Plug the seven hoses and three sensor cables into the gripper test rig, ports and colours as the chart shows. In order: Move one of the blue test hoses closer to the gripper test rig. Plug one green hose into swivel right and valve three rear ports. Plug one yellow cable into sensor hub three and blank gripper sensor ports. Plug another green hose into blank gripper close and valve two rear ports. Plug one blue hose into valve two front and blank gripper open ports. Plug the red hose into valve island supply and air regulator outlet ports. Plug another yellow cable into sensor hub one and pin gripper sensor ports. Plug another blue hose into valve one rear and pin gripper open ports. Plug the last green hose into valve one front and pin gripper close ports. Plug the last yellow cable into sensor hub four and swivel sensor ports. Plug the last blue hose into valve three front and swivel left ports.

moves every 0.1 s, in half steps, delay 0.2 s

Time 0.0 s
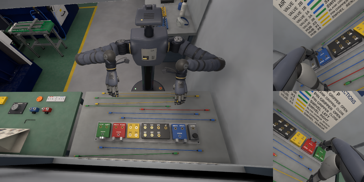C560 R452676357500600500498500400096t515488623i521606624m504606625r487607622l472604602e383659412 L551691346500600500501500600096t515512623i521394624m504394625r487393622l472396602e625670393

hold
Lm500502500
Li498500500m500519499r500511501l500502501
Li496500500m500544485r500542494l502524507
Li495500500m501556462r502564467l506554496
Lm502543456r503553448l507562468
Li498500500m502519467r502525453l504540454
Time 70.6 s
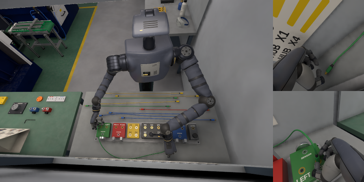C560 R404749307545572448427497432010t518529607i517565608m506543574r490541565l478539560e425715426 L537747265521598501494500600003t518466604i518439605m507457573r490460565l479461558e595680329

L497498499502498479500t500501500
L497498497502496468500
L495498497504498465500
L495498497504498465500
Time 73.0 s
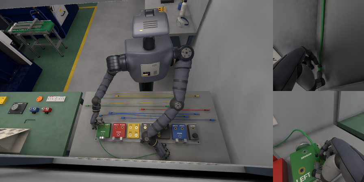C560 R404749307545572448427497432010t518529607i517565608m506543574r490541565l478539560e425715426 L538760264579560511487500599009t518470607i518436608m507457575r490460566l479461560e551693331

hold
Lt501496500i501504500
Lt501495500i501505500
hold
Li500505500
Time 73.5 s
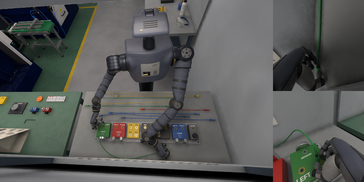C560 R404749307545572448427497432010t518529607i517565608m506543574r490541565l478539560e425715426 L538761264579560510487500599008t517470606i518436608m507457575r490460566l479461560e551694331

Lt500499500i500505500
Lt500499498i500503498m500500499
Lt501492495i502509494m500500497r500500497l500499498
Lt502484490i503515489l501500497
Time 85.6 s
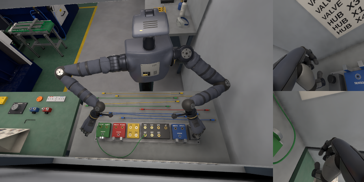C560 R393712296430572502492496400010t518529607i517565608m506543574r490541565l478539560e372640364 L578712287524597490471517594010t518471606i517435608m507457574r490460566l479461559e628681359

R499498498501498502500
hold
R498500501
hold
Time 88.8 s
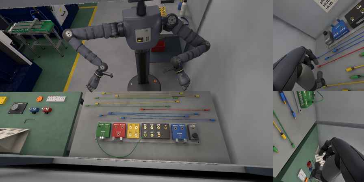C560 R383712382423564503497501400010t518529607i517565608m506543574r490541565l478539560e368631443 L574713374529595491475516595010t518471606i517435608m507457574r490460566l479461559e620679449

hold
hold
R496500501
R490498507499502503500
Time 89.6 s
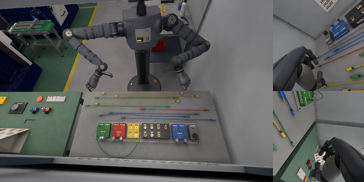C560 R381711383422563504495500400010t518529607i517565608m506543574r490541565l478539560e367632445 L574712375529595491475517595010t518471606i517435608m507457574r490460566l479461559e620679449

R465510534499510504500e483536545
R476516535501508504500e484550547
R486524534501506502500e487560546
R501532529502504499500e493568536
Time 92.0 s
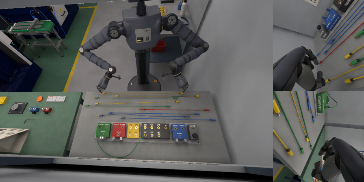C560 R394735393424564503496500400010t518529607i517565608m506543574r490541565l478539560e368681460 L578726379549587496486513598010t518471606i517435608m507457574r490460566l479461559e619682450

R500536500 L517566520511512469500e489516497
R500536500 L517568520511512469500e488516495
R500534500502500499500 L516562518512512473500
R501520502 L510538512507508483500
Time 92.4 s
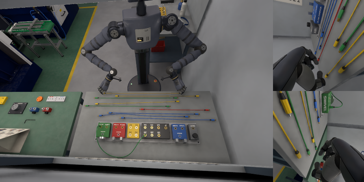C560 R394744393424564503496500400010t518529607i517565608m506543574r490541565l478539560e370685461 L583740384567574497498506600010t518471606i517435608m507457574r490460566l479461559e617686451

hold
L501500502
R500500500
R500504500 L500504500
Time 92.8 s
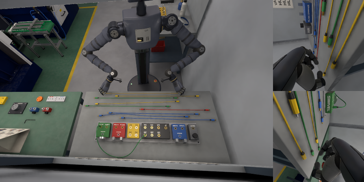C560 R394748393424564503496501400010t518529607i517565608m506543574r490541565l478539560e371688462 L586748386577564497504500600010t518471606i517435608m507457574r490460566l479461559e615689451

R499526498 L500526500
R500546500498498501500 L501546502
R500548500 L499548503
R500542500 L498540501
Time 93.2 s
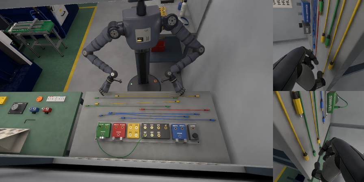C560 R394752393424565503496500400010t518529607i517565608m506543574r490541565l478539560e372689462 L586752386577564497504500600010t518471606i517435608m507457574r490460566l479461559e615690451

R500530500500500500500 L500530500
R500520500 L500520500
R500510500 L501512502
hold
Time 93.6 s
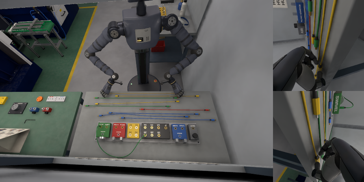C560 R394760393423564502497500400010t518529607i517565608m506543574r490541565l478539560e374694463 L586760386577564497504500600010t518471606i517435608m507457574r490460566l479461559e612694451

Li500501499
Rt501504500i501495500 Lt500496500i501505499
Rt501505500 Lt500495500
Ri501494500 Li500505500
Ri500494500 Li500505500
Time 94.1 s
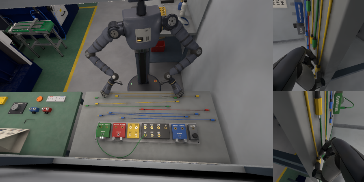C560 R394761393423564502497500400010t517529606i517565608m506543574r490541565l478539560e375694463 L586761386576564497504500600009t517471606i518436608m507457574r490460566l479461559e612695451

Ri500494500 L500500500502500499500
Rt500501500i501494500 Lt500499500i500505500
Rt500504497i501494496m500500499r500500499l501500499 Lt501499499i501504498
Rt502512493i503488491m500500497r500500497l501500497 Lt501490495i502511494m500500498r500499498l500499498
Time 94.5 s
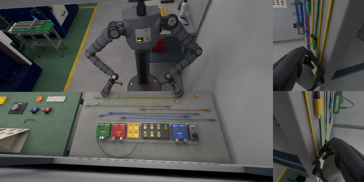C560 R394761393423564502497499400003t518534606i518559609m506543574r490541565l478539560e375694463 L586761386576564497504500600003t517466606i518440608m507457574r490460566l479461559e612695451

Rt502518489i504483487 Lt502483490i504517489m500500497r500500497l501500497
Rt502517490m500500497r500500497 Lt502483490i504517489m500500497
Rt502519489i502481488m500500497r500500497l500500498 Lt502487493i503513492m500500497r500500497l501499497
Rm500500497l500500498 L500502500t501490495i502511494m500500497r500500497l501499497
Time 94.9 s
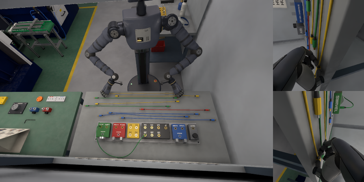C560 R393761393423564502497499400001t518534605i521557607m506543572r490541563l479539557e375694463 L586761386577564497504500600001t518466606i518442608m507457572r490459564l479461558e612695451

R500504500m500500497r500500497l501501498 L500504500t501488494i502512493m500500497
Rm500500497r500500497l501501498 Lt501486493i503514492m500500497r500500497l500500498
Lt502484491i504516490m500500497l500500498
R498506501m500500497r499501497l500500498 Lt502483490i504518489m500500497r500499497l500500498
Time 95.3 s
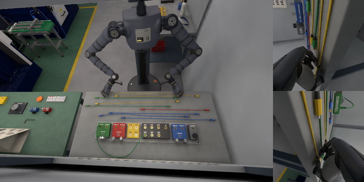C560 R394761393423564502497499400001t518534606i518557608m506543569r490541560l479540555e375694463 L586761386577564497504500600001t518465606i518442608m507457569r490460561l479460555e612695451

Lt502481488i504519487m500500497l500499498
R498502501 L500502500
R501484502m500501498r500501499l500501499 L500484500m500499498r500499499
R504462499e489480491 L497462499501500502500l500499499e511482494
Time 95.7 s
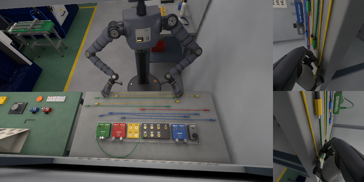C560 R394761393423564502497499400001t518534606i518557608m506544564r490541557l479540552e375694463 L586761386576564497504500600001t518465606i518442608m507457565r490459557l479460552e612695451

R512446490496504495500t502515491i504485490r500501499l500501499 L497446490496496508500t502482489i503518488r499499499e512476492
R521442481491508486500t501511494i502489493m500501498r500501499l500501498 L496442482492492513500t501487493i502514492m500499499r499499498e513476494
R527442473489512478500t501509495i502491494m500501499 L496442474490488520500t501491496i501510495m500499498l500499499
R530444467488514475500r500501499l500500499 L497444465487484525500m500499499r500499499
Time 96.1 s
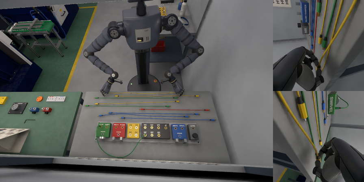C560 R395754392425566502496499400002t518534606i518557608m506545563r490542556l478541552e373691461 L585754385575566497503501600001t517465606i519442608m507456563r490458557l478459551e614691451

R533448464486514475500 L497448465486484528500
R533450464486514475500 L498448467486484528500t501491495i502510494l500500501
R531450465485514473500 L500448466485484526500
R533448464483514474500 L498450467485486526500
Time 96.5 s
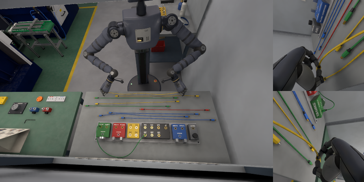C560 R402742385438578502485491402002t518534606i518557608m506545562r490543555l478542550e373691458 L584742379562578498491510599002t517465606i518442609m507454562r490457555l478458550e616687450

R531450467486514475500 L498450467486486528500
R531450467485512473500 L498450467486484528500
R531450465485514473500 L500450466485484526500e503484491
R531452467485514473500e522514470 L500450466485486526500
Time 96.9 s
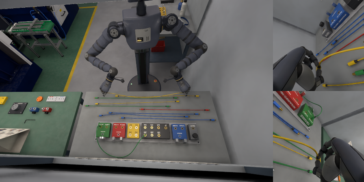C560 R411730377457590498471484406002t518534606i518557608m506545562r490543555l478542550e377694454 L583730370542590494475518595002t517465606i518442609m507454562r490457555l478458551e618685450

R531452467485514473500e522512470 L500450466486486528500
R531450467484514476500 L499452469488484527500
R531450467484514476500 L499452469487484525500
R528456468486512475500 L499456471486486523500
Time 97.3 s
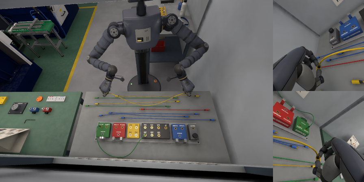C560 R419719369476597490457480412002t518534606i518557608m506545562r490543555l478542550e381697448 L582719363524596488459521589002t517465606i518442609m507454562r490457555l478458551e618682448

R517474480493508483500 L498472482490492516500
hold
R500498500
hold
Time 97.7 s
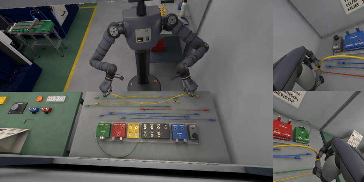C560 R424712363489598484448481417002t518534606i518557608m506545562r490543555l478542550e387700442 L581712357512598482449522583002t517465606i518442609m507454562r490457555l478458551e618681446

hold
hold
hold
hold
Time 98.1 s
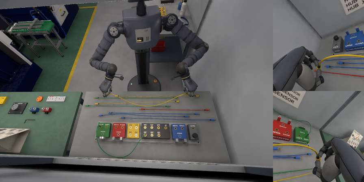C560 R424712363489598484447480417002t518534606i518557608m506545562r490543555l478542550e387700442 L581712357512598482449522583002t517465606i518442609m507454562r490457555l478458551e618681447

B505500502
B516500506
L501502496 B529500511
R503504491 B542501516
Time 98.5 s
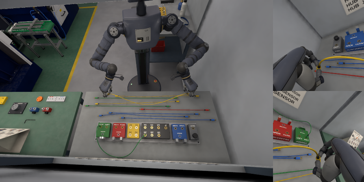C560 R424712363489598484448480417002t518534606i518557608m506545562r490543555l478542550e387700441 L581711357512598481449522583002t517465606i518442609m507454562r490457555l478458551e618681446

B552501521
B557501522
B559501522
R501498502 L501498504 B558501523
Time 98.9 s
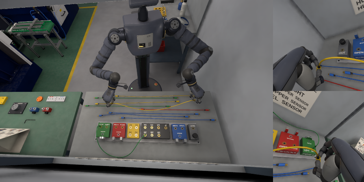C560 R435712338490598483452480414002t518534606i518557608m506545562r490543555l478542550e392700419 L591712341513598482445522580002t517465606i518442609m507454562r490457555l478458551e622681435

B552501521
B544501517
R497498505 L499498503 B533501512
B519500507
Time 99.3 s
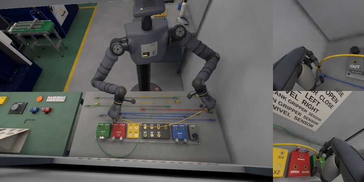C560 R449712310491598483458481411002t518534606i518557608m506545562r490543555l478542550e401700387 L605712323514598483439521577002t517465606i518442609m507454562r490457555l478458551e630681419

hold
L495492510
hold
hold
